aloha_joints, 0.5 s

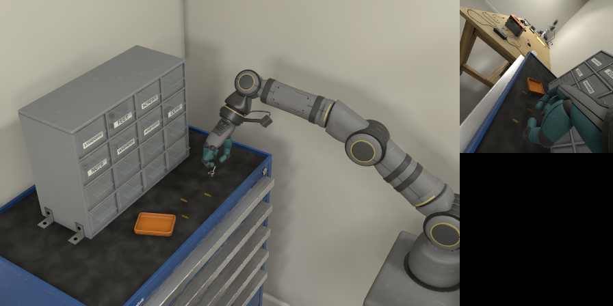R joints -2 49 5 34 33 81 -70, 606 150 92, 4 5 -100, 28 96 5, 10, tips 14 23 90, 15 56 91, 5 37 62. Torso joints 493. Camera 0 1092 922, 42 -70 -58, -85 -52 1
[-0.041, 0.855, 0.080, 0.587, 0.584, 1.422, -1.217, 0.12, 0.014, 0.023, 0.090, 0.015, 0.056, 0.091, 0.005, 0.037, 0.062, 0.493]

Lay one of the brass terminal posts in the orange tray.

[-0.064, 0.965, 0.080, 0.433, 0.576, 1.443, -1.188, 0.13, 0.014, 0.023, 0.090, 0.015, 0.056, 0.091, 0.005, 0.036, 0.063, 0.493]
